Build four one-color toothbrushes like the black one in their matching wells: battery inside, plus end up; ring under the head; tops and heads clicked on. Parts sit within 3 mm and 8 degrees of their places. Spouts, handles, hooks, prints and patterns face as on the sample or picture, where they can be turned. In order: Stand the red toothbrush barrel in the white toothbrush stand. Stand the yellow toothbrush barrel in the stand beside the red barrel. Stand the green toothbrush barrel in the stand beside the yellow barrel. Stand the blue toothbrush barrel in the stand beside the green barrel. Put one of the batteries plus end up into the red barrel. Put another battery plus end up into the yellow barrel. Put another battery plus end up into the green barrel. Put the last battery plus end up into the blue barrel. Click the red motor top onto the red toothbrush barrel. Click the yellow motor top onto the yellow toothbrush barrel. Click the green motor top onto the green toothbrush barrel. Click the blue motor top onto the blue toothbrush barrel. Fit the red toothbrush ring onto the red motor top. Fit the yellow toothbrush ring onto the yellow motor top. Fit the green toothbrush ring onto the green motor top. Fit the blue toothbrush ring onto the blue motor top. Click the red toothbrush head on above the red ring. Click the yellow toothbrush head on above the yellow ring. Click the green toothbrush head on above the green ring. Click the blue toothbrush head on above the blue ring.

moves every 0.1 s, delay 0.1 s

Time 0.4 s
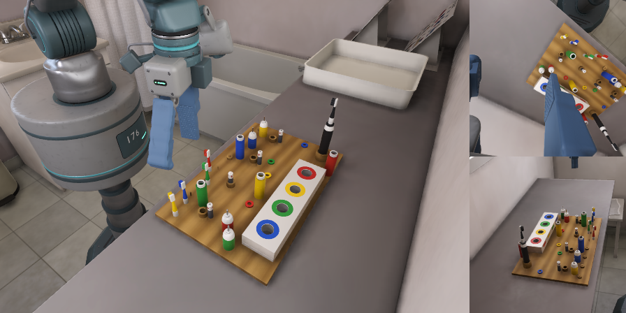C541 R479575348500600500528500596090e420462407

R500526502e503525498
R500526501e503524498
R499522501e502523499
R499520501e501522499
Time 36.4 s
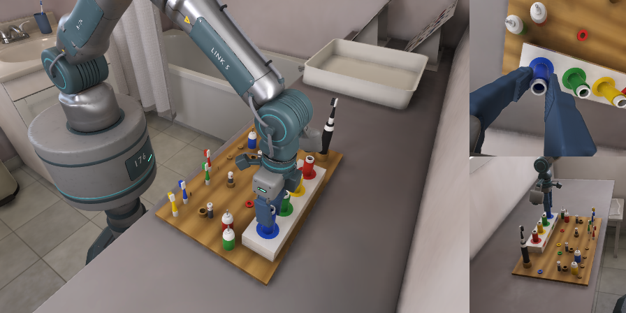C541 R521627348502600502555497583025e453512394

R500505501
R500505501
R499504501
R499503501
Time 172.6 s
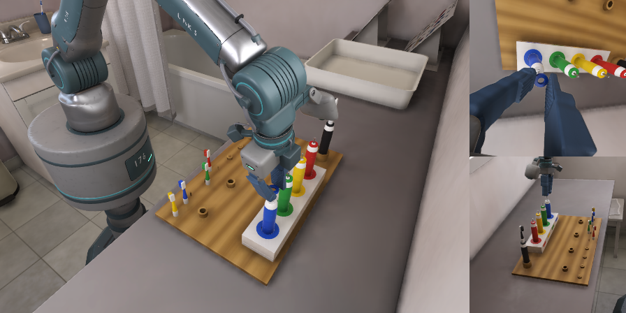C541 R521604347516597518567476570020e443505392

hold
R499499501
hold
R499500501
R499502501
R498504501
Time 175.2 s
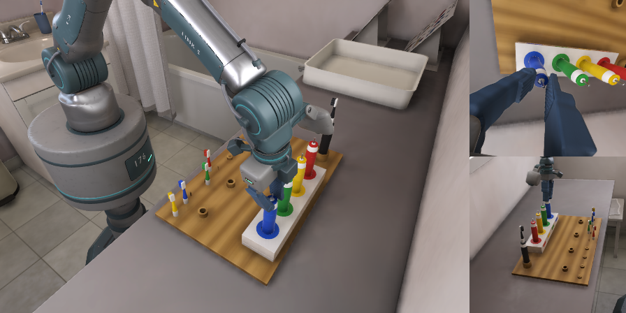C541 R521612348516597518567476570020e445507391

R500497502
hold
hold
hold
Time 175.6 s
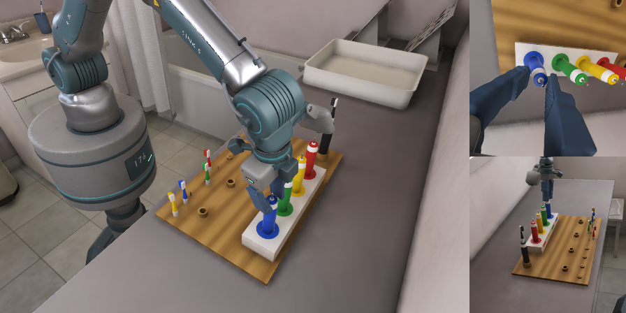C541 R521612348516597518567476570029e445507391

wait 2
R500497502
R501495503
R500490504499500500500
R497485506499499501500
R489480516498498502500
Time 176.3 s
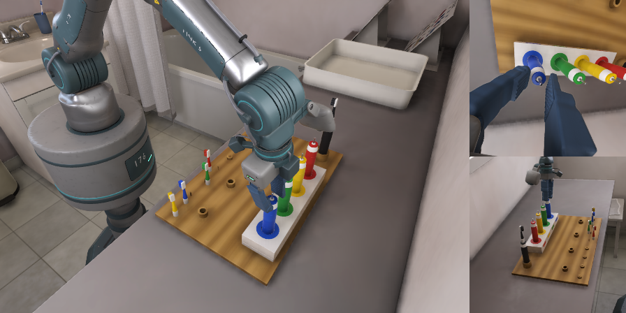C541 R522611348516597518567476570029e445506392

R481479527497497502500
R473485539496497503500
R469494545496497503492
R468503547497497503500
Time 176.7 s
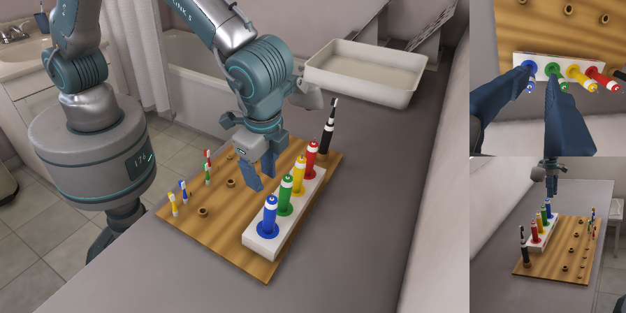C541 R515604358513598515565480573029e439498400

R468508547497496503500
R468512547497496504500
R468514546496496504500
R468516545496497503500
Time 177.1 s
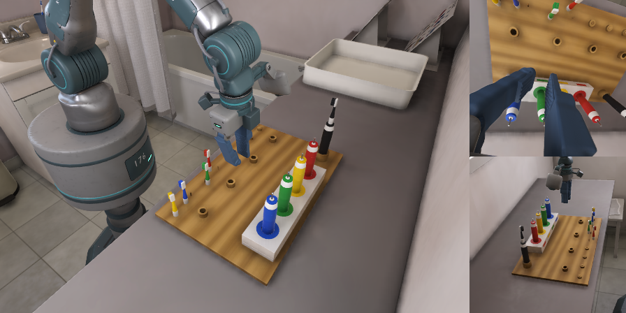C541 R502607377508599510562487577021e430489412

R469518545496497503500
R469520544497496503500
R471522542497496503500
R473523539497497502500
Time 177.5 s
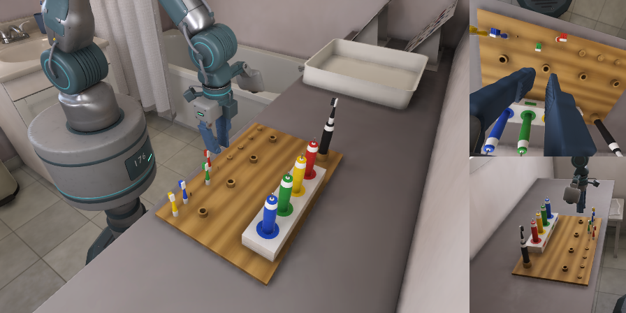C541 R490615395504600504559494581021e425484421

R476523534497497502500
R483519523498498502500
R490514513
R496507505
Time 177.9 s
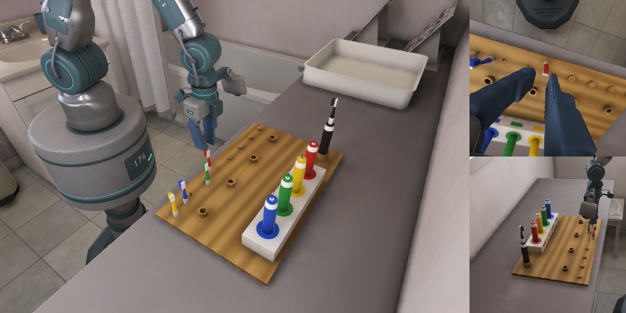C541 R481624408501600500556500583021e425484426

R498502501500500500500
R499499500
hold
hold
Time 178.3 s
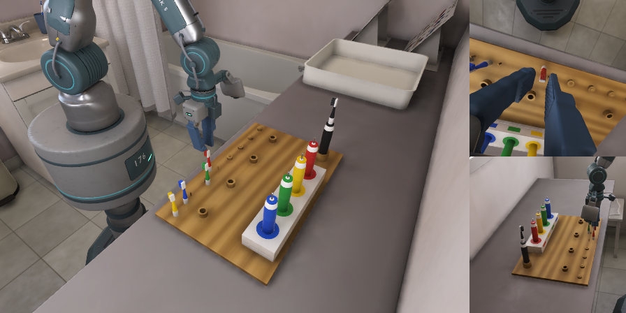C541 R480626409500600499556500583021e427484426

hold
R499499500
R499499499
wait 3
R499511501
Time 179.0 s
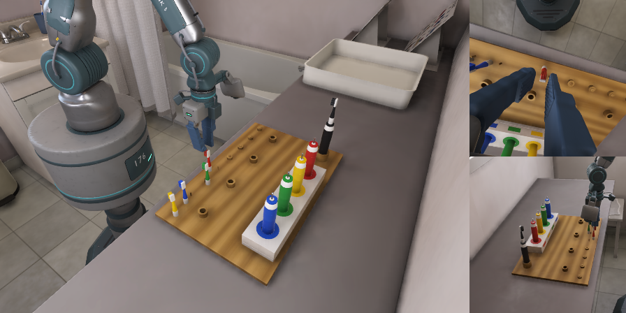C541 R480626409500600500556500583021e427484426

R500523501
R500531502
R500530502
R499527501
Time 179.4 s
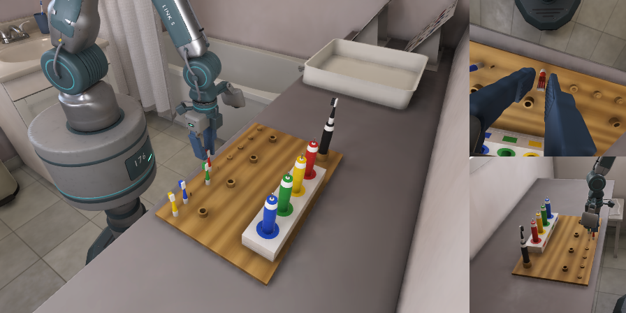C541 R480636409500600500556500583021e434488424

R499523500
R499518500
R499514500
R499509500
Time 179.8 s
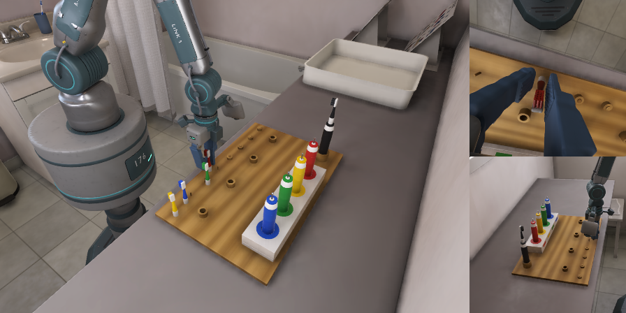C541 R480645409500600500556500583021e443493421

R499505499500499500479
R498502499
R499501499
R499500500
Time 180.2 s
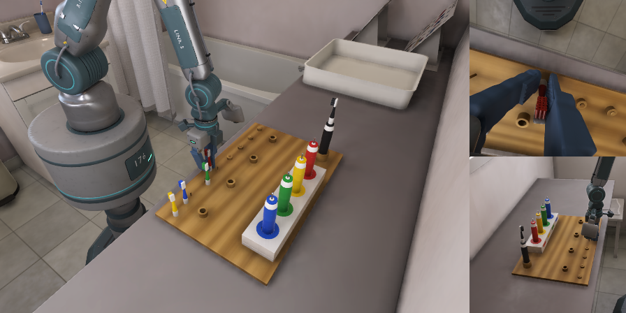C541 R480648409500600500555500584012e445495420

hold
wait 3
R499494500
R500486500
R503473500500501500500
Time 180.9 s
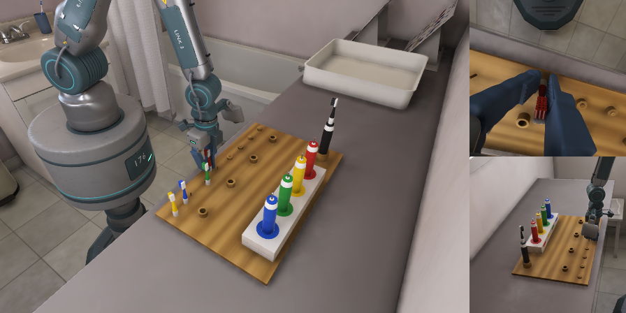C541 R480647409500600500555500584012e445495420

R509464499
R522460496501502500500
R533462494501503500500
R541465492
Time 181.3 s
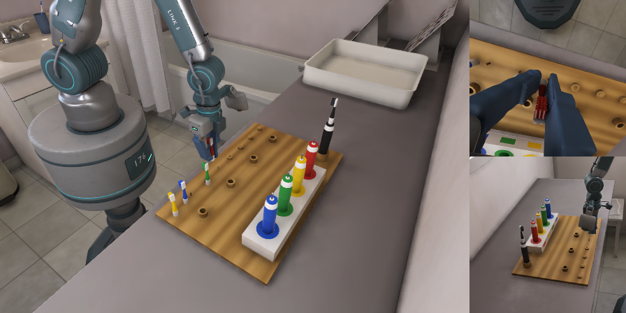C541 R484635408500600500556500583012e436489423

R544468492500502500500
R545471492500503500500
R546472491500503500500
R547474491500503500500
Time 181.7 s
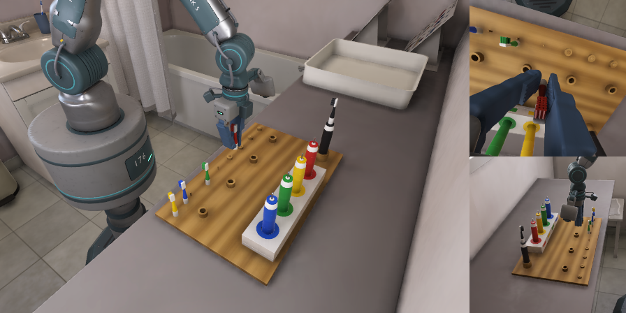C541 R502621405500600500559500580012e437490424

R547475491500503499500
R548477491500502499500
R548477491500502499500
R549479491501503500500
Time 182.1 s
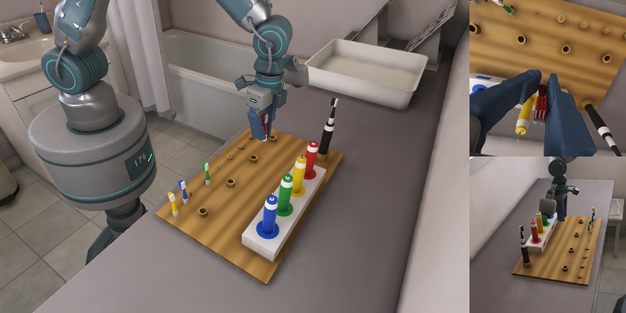C541 R522611401499600501563500578012e445495422

R549481491
R547485491500502499500
R541489492500502499500
R529495494500502499500
